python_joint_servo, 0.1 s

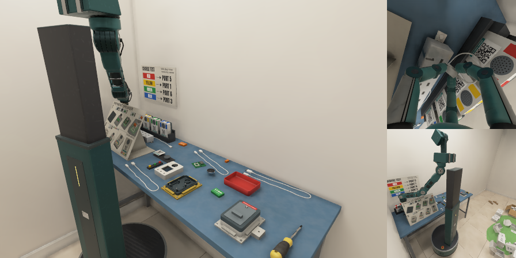R joints -41 34 51 10 -92 57, 483 304 901, 45 -13 -88, 85 -24 47, 19, tips 0 -19 152, 15 9 152, -15 8 152. Torso joints 822. Base. Camera -645 -877 1404, 81 48 -33, 50 -86 0
arm.servo_j([-0.723, 0.594, 0.895, 0.174, -1.604, 0.991])
arm.gripper.move(0.019)
arm.move_thumb(0.000, -0.019, 0.152)
arm.move_index(0.015, 0.009, 0.152)
arm.move_middle(-0.015, 0.008, 0.152)
torso.move(0.822)
base.move(0.000, 0.000, 0.000)

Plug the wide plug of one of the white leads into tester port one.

arm.servo_j([-0.720, 0.599, 0.857, 0.173, -1.572, 0.981])
arm.gripper.move(0.004)
arm.move_thumb(0.000, -0.019, 0.151)
arm.move_index(0.012, 0.007, 0.151)
arm.move_middle(-0.011, 0.007, 0.150)
